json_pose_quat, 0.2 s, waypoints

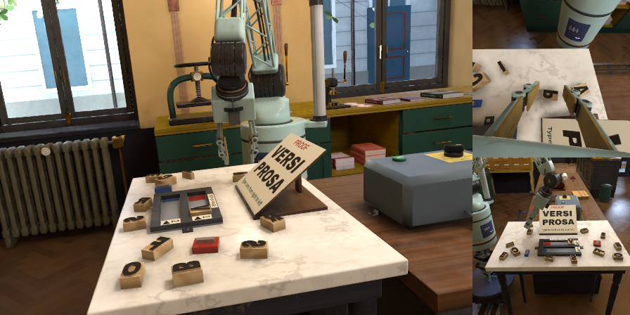R 562 3 85, -48 -13 -87, -27 96 0, 68. Base. Camera 1707 354 356, -93 -29 -23, -28 96 -8
{"arm": {"position": [0.562, 0.003, 0.085], "rotation": [0.256, 0.130, -0.957, 0.035], "gripper": 0.068}, "base": [0.000, 0.000, 0.000]}

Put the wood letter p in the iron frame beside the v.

{"arm": {"position": [0.562, 0.003, 0.081], "rotation": [0.257, 0.130, -0.957, 0.034]}}
